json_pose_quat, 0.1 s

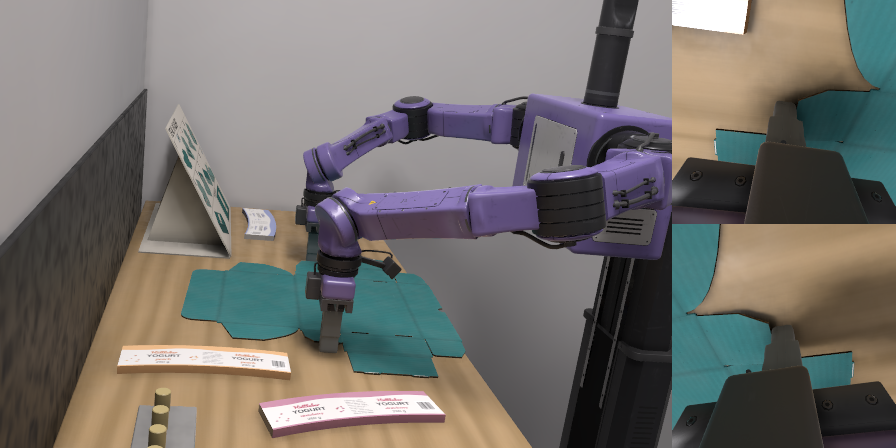R 528 -194 13, 0 0 -100, -3 -100 0, 0. L 541 244 14, 0 -1 -100, -3 -100 1, 0. Base. Camera 718 1364 507, -14 -96 -25, -99 12 11
{"right": {"position": [0.528, -0.194, 0.013], "rotation": [0.001, -1.000, 0.016, 0.001], "gripper": 0.000}, "left": {"position": [0.541, 0.244, 0.014], "rotation": [0.003, 1.000, -0.017, 0.001], "gripper": 0.000}, "base": [0.000, 0.000, 0.000]}

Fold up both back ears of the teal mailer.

{"right": {"position": [0.529, -0.186, 0.028], "rotation": [0.051, -0.999, 0.016, -0.001]}, "left": {"position": [0.541, 0.236, 0.028], "rotation": [0.055, 0.998, -0.017, -0.001]}}
